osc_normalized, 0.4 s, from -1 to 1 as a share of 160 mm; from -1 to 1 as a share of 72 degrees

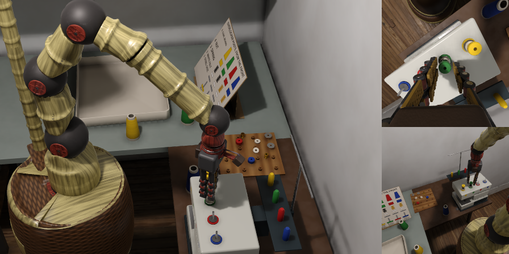R 368 -274 276, 0 1 -100, 79 61 0, 33. Base. Camera -168 -1185 1521, 33 65 -69, 89 -46 0

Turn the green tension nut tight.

[-0.002, 0.000, 0.001, 0.000, 0.000, 0.000, 0.67, 0.000, 0.000, 0.000]
